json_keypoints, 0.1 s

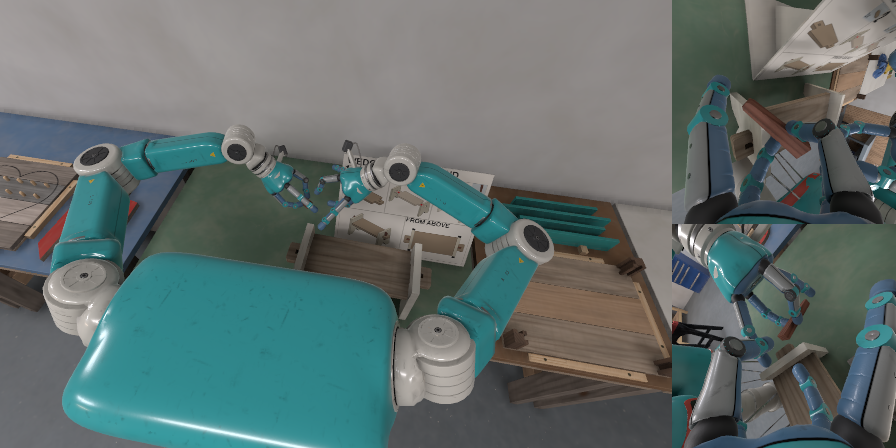R 401 -44 288, 0 76 -65, 1 -65 -76, 34, tips 0 -24 123, 97 0 108, 0 23 123, -92 0 112. L 422 20 240, 0 -64 -77, 71 -54 45, 11, tips 0 12 122, 76 0 122, 0 -12 121, -75 0 122. Base. Camera -84 -133 878, 57 7 -82, 16 -99 2
{"right": {"points": [401.1, -135.0, 365.5, 400.6, -26.3, 307.9, 401.1, -61.2, 267.1], "thumb": [0.0, -23.8, 122.9], "index": [96.7, 0.0, 107.9], "middle": [0.0, 23.3, 123.0], "ring": [-92.0, 0.0, 112.2]}, "left": {"points": [422.7, 96.6, 331.7, 433.3, 11.4, 246.5, 411.5, 28.0, 232.7], "thumb": [0.0, 11.9, 121.5], "index": [75.7, 0.0, 122.0], "middle": [0.0, -12.3, 121.5], "ring": [-75.2, 0.0, 122.1]}, "base": [0.0, 0.0, 0.000]}

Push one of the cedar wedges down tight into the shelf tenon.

{"right": {"points": [402.6, -126.7, 358.0, 402.2, -18.0, 300.4, 402.7, -53.0, 259.5], "thumb": [0.0, -23.9, 122.9], "index": [96.6, 0.0, 107.9], "middle": [0.0, 23.6, 123.1], "ring": [-95.9, 0.0, 108.3]}, "left": {"points": [422.8, 97.1, 331.6, 429.7, 14.7, 244.1, 415.3, 25.7, 234.9], "thumb": [0.0, -8.2, 107.6], "index": [75.6, 0.0, 122.1], "middle": [0.0, 18.6, 96.5], "ring": [-74.9, 0.0, 122.3]}, "base": [-0.5, -0.2, 0.004]}
